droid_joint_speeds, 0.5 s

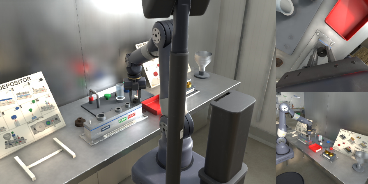R joints 14 18 101 0 62 -157, 412 -89 999, -1 -1 -100, -60 -80 1, 30. Torso joints 497. Base. Camera -495 692 1647, 67 -59 -45, -67 -74 -2

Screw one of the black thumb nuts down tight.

[0.00, 0.00, 0.01, 0.00, -0.01, 1.73, 0.82, 0.000, 0.000, 0.000, 0.000]
